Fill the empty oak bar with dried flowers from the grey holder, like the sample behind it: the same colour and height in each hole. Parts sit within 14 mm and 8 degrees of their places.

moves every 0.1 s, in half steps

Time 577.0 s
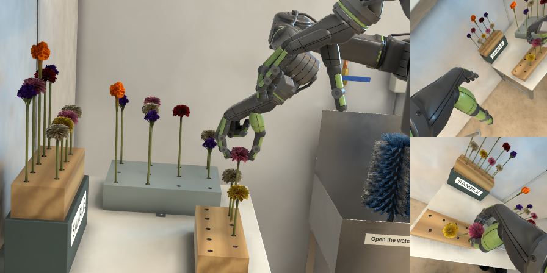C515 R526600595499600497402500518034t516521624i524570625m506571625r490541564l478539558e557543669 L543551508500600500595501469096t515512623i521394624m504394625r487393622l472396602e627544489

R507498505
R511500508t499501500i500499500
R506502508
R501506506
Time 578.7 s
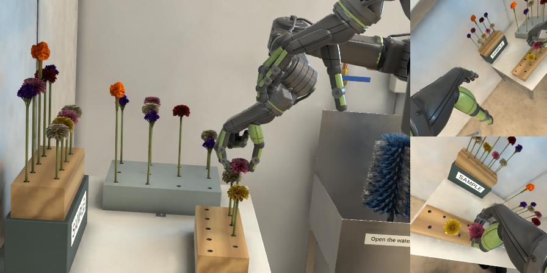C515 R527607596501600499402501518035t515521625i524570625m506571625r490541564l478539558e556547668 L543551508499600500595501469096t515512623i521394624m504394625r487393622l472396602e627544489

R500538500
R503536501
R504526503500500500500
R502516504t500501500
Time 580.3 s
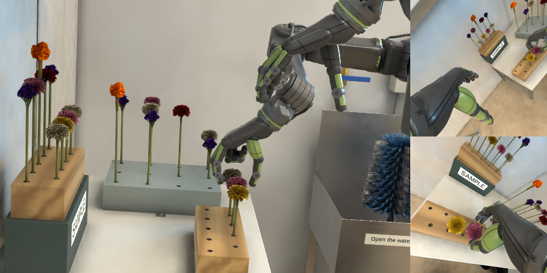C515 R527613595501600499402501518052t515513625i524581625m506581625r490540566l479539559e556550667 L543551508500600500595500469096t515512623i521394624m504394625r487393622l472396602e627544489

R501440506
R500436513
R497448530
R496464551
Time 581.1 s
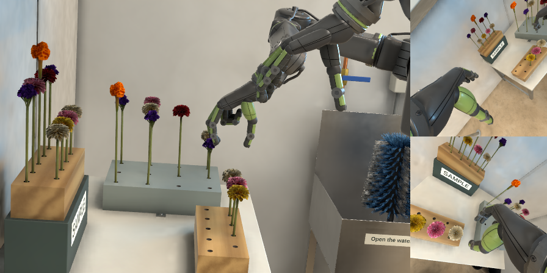C515 R523599621500600498402501518053t515513625i524581625m507581625r490540566l479539559e560542690 L543551508500600500595501469096t515512623i521394624m504394625r487393622l472396602e627544489

R490502612
R489506610
R487506611498500501500
R487506611
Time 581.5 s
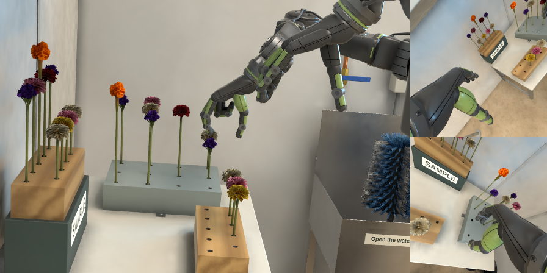C515 R520601645500600497402501518053t515513625i524581625m506581625r490540566l479539559e569545712 L543551508500600500595501469096t515512623i521394624m504394625r487393622l472396602e627544489

R487508611
R487508611
R487506611
R489506610498500501500
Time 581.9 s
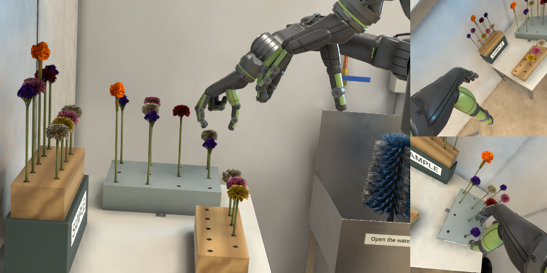C515 R517603669500600497402501518053t515513625i524581625m506581625r490540566l479539559e583548728 L543551508500600500595501469096t515512623i521394624m504394625r487393622l472396602e627544489

R489506605
R490506598
R492504579
R494502556
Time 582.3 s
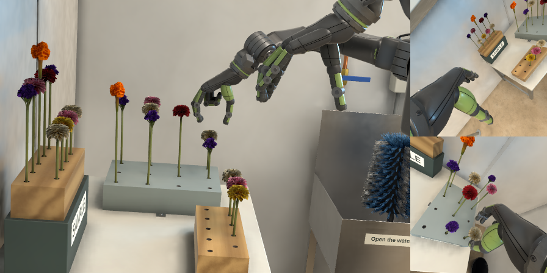C515 R514604688500600496402501518053t515513625i524581625m506581625r490540566l479539559e595552737 L543551508500600500595500469096t515512623i521394624m504394625r487393622l472396602e627544489

R497500535
R500500522
R501498511
R501498506
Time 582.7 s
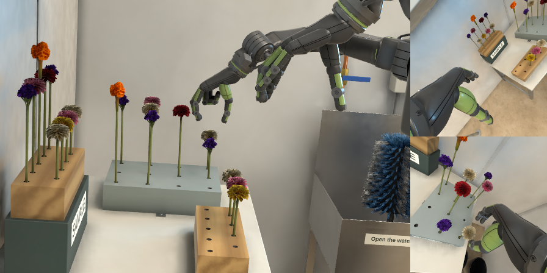C515 R514605693500600497402501518053t515513625i524581625m506581625r490540566l479539559e598552739 L543551508500600500595500469096t515512623i521394624m504394625r487393622l472396602e627544489

hold
hold
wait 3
R503498496
hold
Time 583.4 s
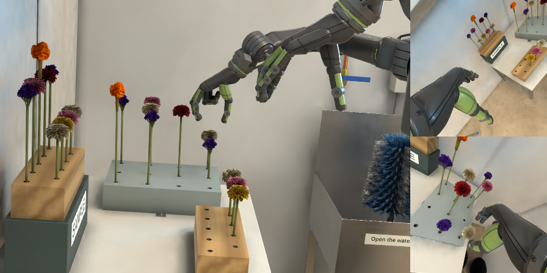C515 R514605693500600497402501518053t515513625i524581625m506581625r490540566l479539559e598552739 L543551508500600500595500469096t515512623i521394624m504394625r487393622l472396602e627544489

hold
hold
R504514498e496498497
R504530498e496496497
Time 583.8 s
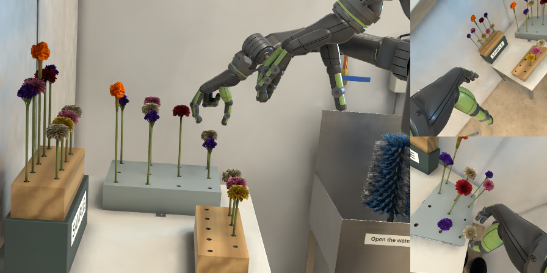C515 R514607692500600497402501518053t515513625i524581625m506581625r490540566l479539559e598552739 L543551508500600500595500469096t515512623i521394624m504394625r487393622l472396602e627544489

R504536498500498500500e494500496
R504534498t500501500i500499500e495508498
R504532498t500505500i499498500m500498500r500500499l500500499
R504526498t500501500i499500500m500499500r499500500l500499500
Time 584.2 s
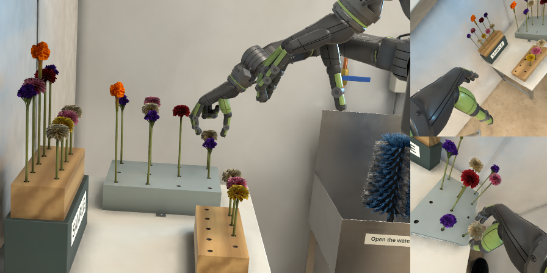C515 R514615692500600496401501517049t515516625i524580625m506580625r490540565l479539559e597553738 L543551508500600500595500469096t515512623i521394624m504394625r487393622l472396602e627544489

R504516500i500499500m500499500l500500501
R502506499r500500501l500500501
R502502499
hold
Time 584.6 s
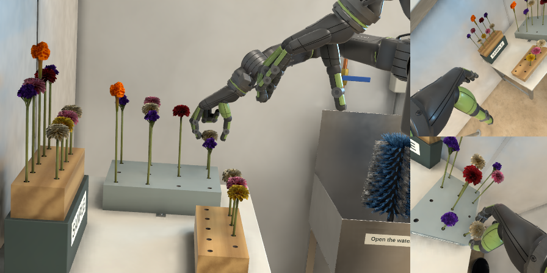C515 R514617692500600497401501517050t515515625i524579625m506580625r490540566l479539560e596554738 L543551508500600500595500469096t515512623i521394624m504394625r487393622l472396602e627544489

hold
Rt500505500i500495500m500495500
hold
Rt500505500i500495500m500495500
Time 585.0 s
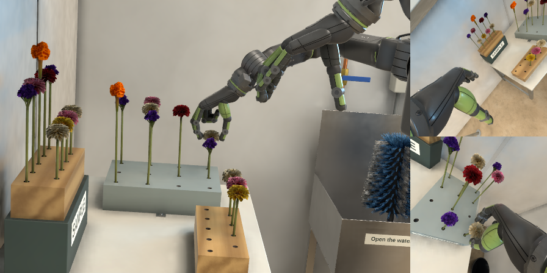C515 R514617692500600497401501517041t515519625i524575625m506575625r490540566l479539560e596554738 L543551508500600500595500469096t515512623i521394624m504394625r487393622l472396602e627544489

Rt500505500i500495500m500495500
Ri500495500m500495500
Rt500499500i500495500m500500499
Rt500503499i500499499m500499499
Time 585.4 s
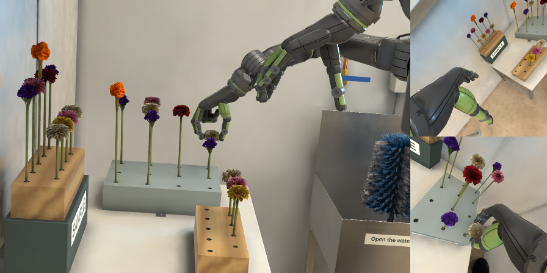C515 R514617692500600497401501517038t515519625i524570626m506574625r490540566l479539560e596554738 L543551508500600500595500469096t515512623i521394624m504394625r487393622l472396602e627544489

Rt500506499i500499500m500497500r500501498l500500498
Rm500497500r500500497
Rr500500497l501500497
Ri499498499r500500497
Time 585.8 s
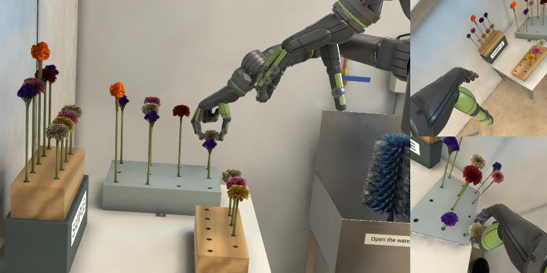C515 R514617692500600497401501517036t515521624i524571626m506573626r490540564l479539557e596554738 L543551508500600500595500469096t515512623i521394624m504394625r487393622l472396602e627544489

Rl500501498
Rr500501498
R502494499
R502474499t500503499i500499500
R502452499t500502499
